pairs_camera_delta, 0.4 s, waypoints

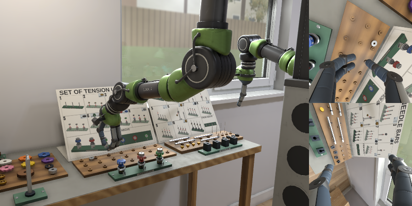R 355 -58 1242, -29 58 76, -39 -80 46, 126, tips 0 -75 146, 12 74 147, -12 74 147. L -178 156 1017, -14 94 31, -76 -30 57, 23, tips 0 21 146, 12 -20 146, -12 -20 147. Base. Camera 423, 2 -98 -19

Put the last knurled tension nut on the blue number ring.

R: position x=-1 y=+0 z=+0 thumb thumb_x=+0 thumb_y=+0 thumb_z=+0 index index_x=+0 index_y=+0 index_z=+0 middle middle_x=+0 middle_y=+0 middle_z=+0 | L: position x=-64 y=+26 z=+10 rotation rx=-6.9 ry=-5.9 rz=-8.4 grip=+1 thumb thumb_x=+0 thumb_y=+0 thumb_z=+0 index index_x=+0 index_y=+0 index_z=+0 middle middle_x=+0 middle_y=+0 middle_z=+0 | base forward=+0 left=+0 turn_left=+0.0
